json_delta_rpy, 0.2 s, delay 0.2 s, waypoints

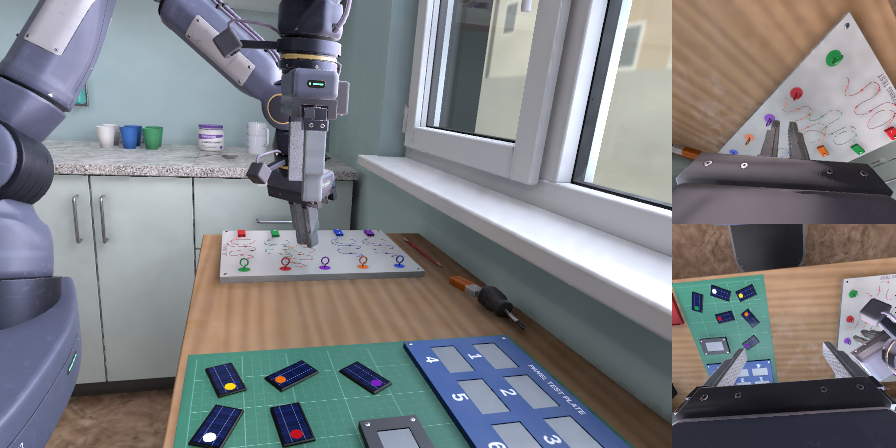R 441 68 187, 0 0 -100, 0 100 0, 110. L 483 265 52, 18 14 -97, -61 79 0, 12. Camera 358 -450 282, 23 94 -27, 97 -22 6

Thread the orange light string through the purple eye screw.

{"right": {"position": {"x": -0.2, "y": -0.3, "z": -0.3}, "rotation": {"roll": 0.0, "pitch": -0.1, "yaw": 0.0}}, "left": {"position": {"x": -1.6, "y": -2.0, "z": -16.9}}}
